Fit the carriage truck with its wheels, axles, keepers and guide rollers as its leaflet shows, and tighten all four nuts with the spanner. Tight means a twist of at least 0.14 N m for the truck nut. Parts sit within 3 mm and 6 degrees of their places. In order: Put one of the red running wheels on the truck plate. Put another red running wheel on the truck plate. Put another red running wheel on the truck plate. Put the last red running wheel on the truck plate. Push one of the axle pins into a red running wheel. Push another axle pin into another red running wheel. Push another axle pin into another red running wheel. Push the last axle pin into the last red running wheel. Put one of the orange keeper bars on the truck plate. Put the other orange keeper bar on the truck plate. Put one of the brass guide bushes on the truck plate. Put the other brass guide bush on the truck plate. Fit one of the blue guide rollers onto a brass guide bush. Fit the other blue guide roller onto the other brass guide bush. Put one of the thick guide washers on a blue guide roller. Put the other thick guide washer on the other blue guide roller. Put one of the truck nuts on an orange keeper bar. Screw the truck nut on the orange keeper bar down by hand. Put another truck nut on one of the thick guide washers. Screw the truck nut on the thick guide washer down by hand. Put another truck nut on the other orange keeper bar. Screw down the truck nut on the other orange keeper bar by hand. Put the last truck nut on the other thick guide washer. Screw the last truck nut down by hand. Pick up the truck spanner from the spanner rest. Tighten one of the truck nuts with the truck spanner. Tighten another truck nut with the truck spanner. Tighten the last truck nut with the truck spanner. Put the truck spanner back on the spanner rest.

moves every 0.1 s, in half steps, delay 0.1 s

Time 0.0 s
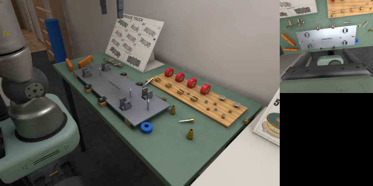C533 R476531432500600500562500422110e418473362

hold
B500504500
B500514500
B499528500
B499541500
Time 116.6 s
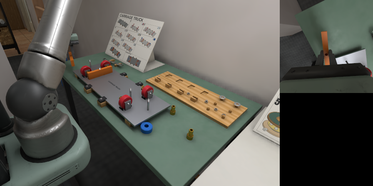C533 R408594483500600501594500535015e449501410

R560454444499524501500
R560472444500520500500
R559486446499518499500
R557496447497522500500
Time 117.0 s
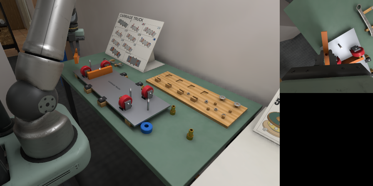C533 R421587471500600501598500519015e453490395

R559498446499526501500
R566498439500530500500
R571498433500534500500
R573498431500534500500
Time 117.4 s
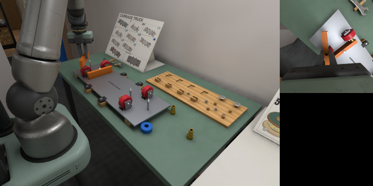C533 R436587457499600501600501496015e453483380

R574498430499532499500
R574498430499530499500
R577496430500530500500
R576496429500532500500
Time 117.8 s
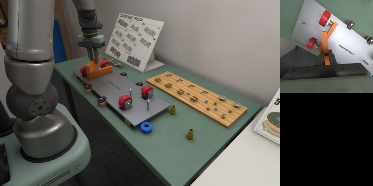C533 R453586442500600501596500472015e449477366

R576498429497532500500
R574498430497532500500
R574498430500532500500
R576498429500530500500
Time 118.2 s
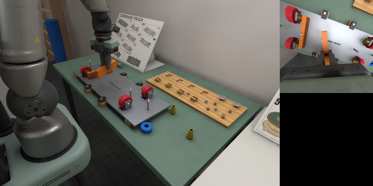C533 R470586426500600501586501449015e443475357

R577498430499530499500
R576498431499532499500
R571498433500532500500
R560504441500526500500
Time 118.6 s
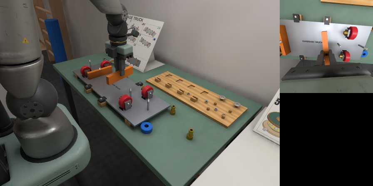C533 R487585410499600501571501430015e441474353

R546510456499520499500
R528518474499512499500
R513522490
R503514497
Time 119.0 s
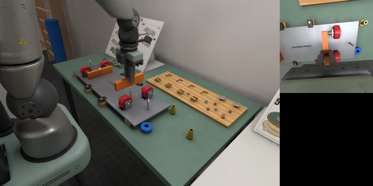C533 R494589404500600500564500423015e444474353

R500504500
R500500500
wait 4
R500502500
R499508501
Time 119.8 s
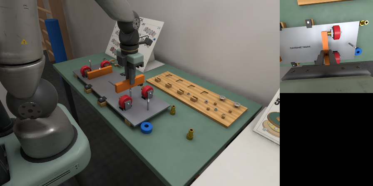C533 R494590404500600500564500423015e445474353

R499514501
R500516500
R500520500
R500522500
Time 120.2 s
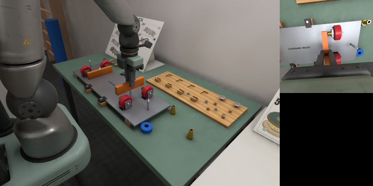C533 R493594404500600500564500423015e448475354

R500514500
hold
hold
hold
R500508500
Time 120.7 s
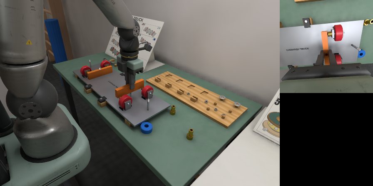C533 R494596404500600500564500423015e449475355

R500518500
R500524500e525506503
R500524500
R500522500
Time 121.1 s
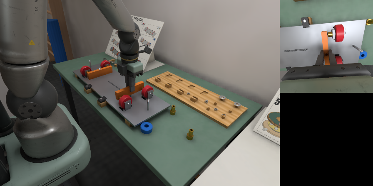C533 R494600404500600500564500423015e454476356

R499518501
R500510500
hold
R500500500
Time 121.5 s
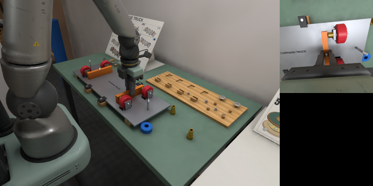C533 R494603404500600500564500423015e456477357

hold
R500500500500500500510
R500500500500500500509
hold
hold
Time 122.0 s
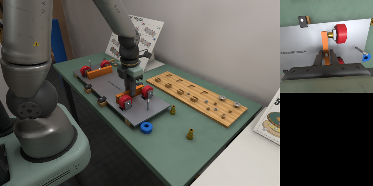C533 R494603404500600500564500423024e456477357

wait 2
R500484500
R501468499
R507458493500498500500
R518458484500494500500
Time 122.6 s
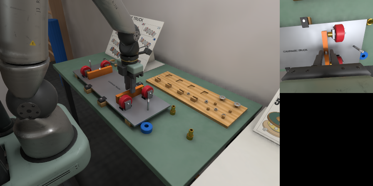C533 R494597403500600500564500423024e451475355

R534468466500486500500
R549482450500478500500
R566492439500472500500
R571496430500468500504
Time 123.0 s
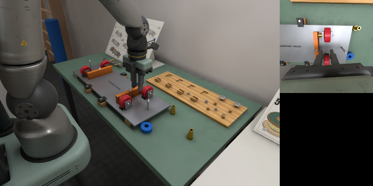C533 R505592393500600501576500435024e450475352

R574498427500468500500
R574500427499470499500
R573504429499470499500
R570508431499470501500
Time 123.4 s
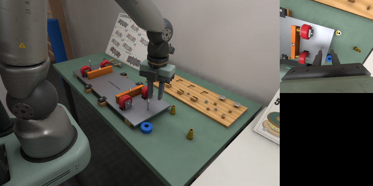C533 R521592377500600501589500455028e457476348

R571508430499468499500
R574510427499466499500
R570510429500468500500
R567512434500472500500
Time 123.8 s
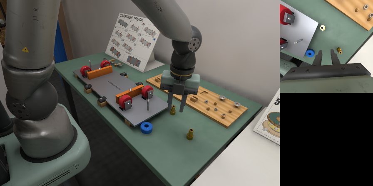C533 R538594361499600501598501478028e469480343

R552518450499478499500e544520470
R535526467499484499500
R520530483
R506530494
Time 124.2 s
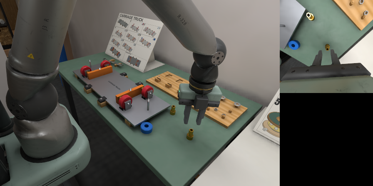C533 R546600353499600500600501490028e477485338

R500520500
R500506500
hold
hold
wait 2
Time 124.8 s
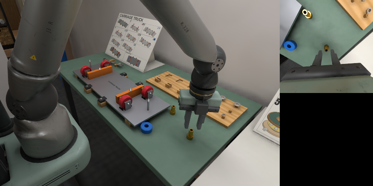C533 R546602353500600500600500490028e479485338

hold
R500508500
R500518500
R500524500
R500524500
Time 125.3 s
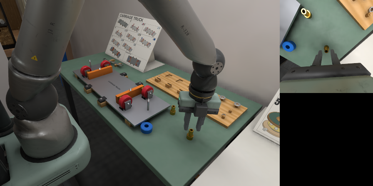C533 R546605353499600500600501490028e481486338

R500522500
R501518501
R501510501
hold
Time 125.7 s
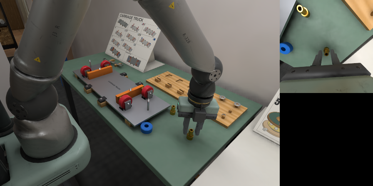C533 R546609353499600500600501490028e483488338

R500500500
R500500500501498499479
hold
R500500500500500500500
R500500500
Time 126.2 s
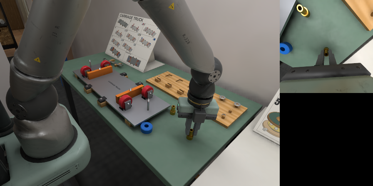C533 R546609353500600500600500491014e483488338

hold
hold
R497486503
R490470507
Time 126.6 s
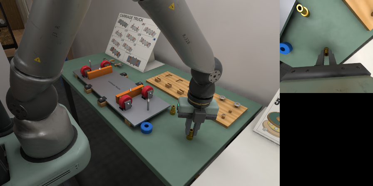C533 R546608353500600500600500491014e482487338

R472460523
R454458539
R440454553
R431454559
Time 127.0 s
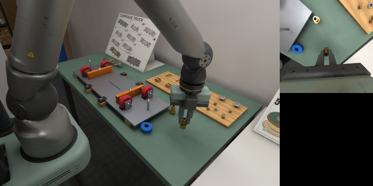C533 R537599361500600500600500491014e471481342

R428454559
R430454560
R431456559
R434460556
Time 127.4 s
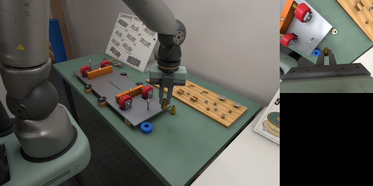C533 R521589374500600500600500491014e454476347

R447470546
R461486534
R478506520
R492516509
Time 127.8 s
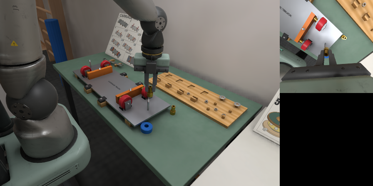C533 R512585382500600500600500491014e446474349

R497514503
hold
hold
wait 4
R501504499
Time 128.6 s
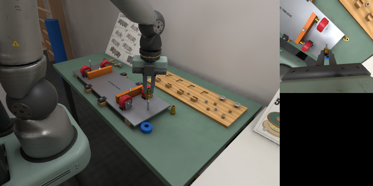C533 R511587382500600500600500491014e447474349

R503508500
R503514500
R500518500
R499512499
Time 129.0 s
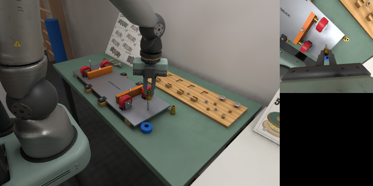C533 R512590382500600500600500491014e450475349

hold
R500500500
hold
R500502500
R500512500
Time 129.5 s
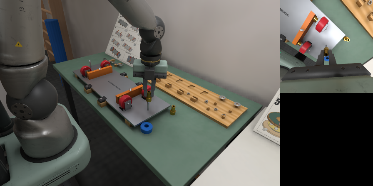C533 R512591382500600500600500491014e450475349

R500526500
R500536500
R500538500
R500536500
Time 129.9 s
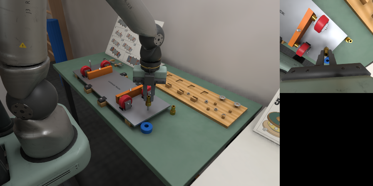C533 R512598382500600500600500491014e456476349

R500530500
R500518500
hold
hold
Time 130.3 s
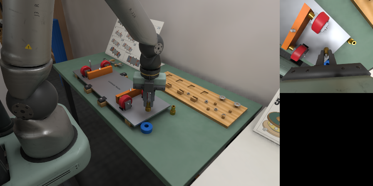C533 R512602382500600500600500491014e460477349

R500500500500500500510
hold
hold
hold
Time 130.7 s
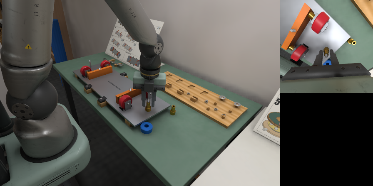C533 R512602382500600500600500491024e460477349

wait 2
R500484500
R501466501
R507454501500498500500
R516454501500494500500
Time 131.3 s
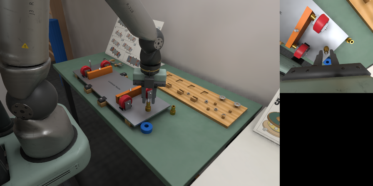C533 R512596382500600500600500491024e455476349

R534470502500482500500
R548488505500470500500
R557502505500466500500
R557508505500464500504
